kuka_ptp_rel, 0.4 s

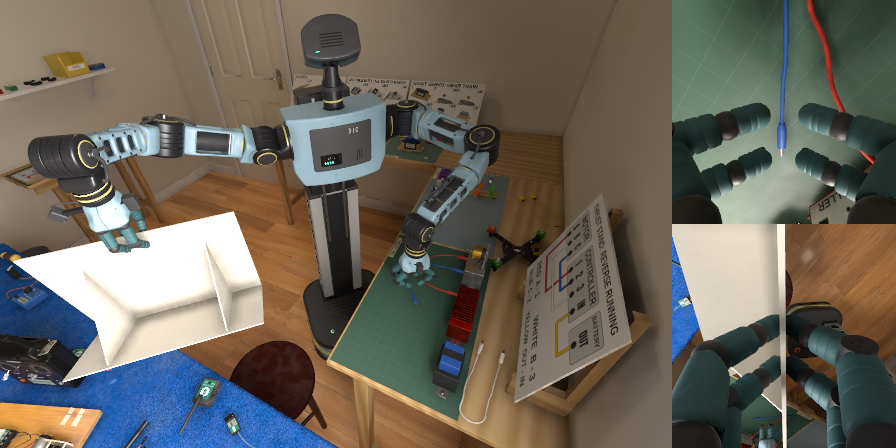R joints 150 63 -141 63 -74 115 -10, 405 -550 391, -17 0 -99, -99 0 17, 0, tips 19 -6 130, 19 6 130, -19 6 130, -19 -6 130. L joints 89 30 -115 99 84 -65 -27, 440 99 38, 0 0 -100, 13 99 0, 16, tips 19 16 110, 19 -16 109, -19 -16 109, -19 16 109. Torso joints 721. Base. Camera 1009 -254 800, -76 18 -62, 29 96 -8

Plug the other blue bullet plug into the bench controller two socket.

R: PTP_REL {A1 -0.05, A2 -0.03, A3 0.00, A4 -0.06, A5 0.02, A6 -0.02, A7 -0.03}
L: PTP_REL {A1 -3.16, A2 -1.68, A3 -0.90, A4 -3.06, A5 -2.01, A6 2.20, A7 -0.13}
L: GRIP(16.2)
